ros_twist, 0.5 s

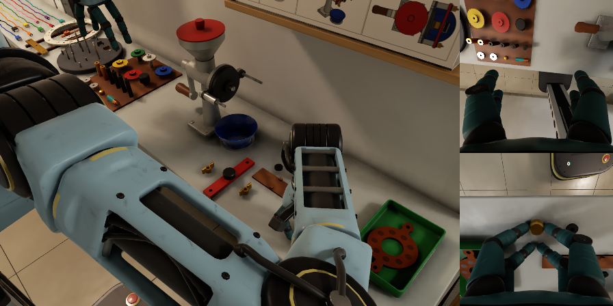R 349 -364 16, 0 0 -100, 10 99 0, 21, tips 19 -18 131, 19 19 131, -19 8 131, -19 -10 131. L 417 252 223, 0 0 -100, 0 -100 0, 112, tips 19 66 131, 19 -66 131, -19 -66 131, -19 66 131. Base. Camera -2 -539 595, 52 51 -69, 64 -76 -8

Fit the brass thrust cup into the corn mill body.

right_twist: {linear: {x: 0.000, y: 0.000, z: 0.000}, angular: {x: 0.00, y: 0.00, z: 0.00}}
right_gripper: {position: 0.003}
right_thumb: {thumb_x: 0.000, thumb_y: 0.011, thumb_z: -0.002}
right_index: {index_x: 0.000, index_y: -0.014, index_z: -0.003}
right_middle: {middle_x: 0.000, middle_y: -0.010, middle_z: -0.005}
right_ring: {ring_x: 0.000, ring_y: 0.010, ring_z: -0.004}
left_twist: {linear: {x: 0.000, y: 0.000, z: 0.000}, angular: {x: 0.00, y: 0.00, z: 0.00}}
left_gripper: {position: 0.112}
left_thumb: {thumb_x: 0.000, thumb_y: 0.000, thumb_z: 0.000}
left_index: {index_x: 0.000, index_y: 0.000, index_z: 0.000}
left_middle: {middle_x: 0.000, middle_y: 0.000, middle_z: 0.000}
left_ring: {ring_x: 0.000, ring_y: 0.000, ring_z: 0.000}
cmd_vel: {linear: {x: 0.000, y: 0.000}, angular: {z: 0.000}}
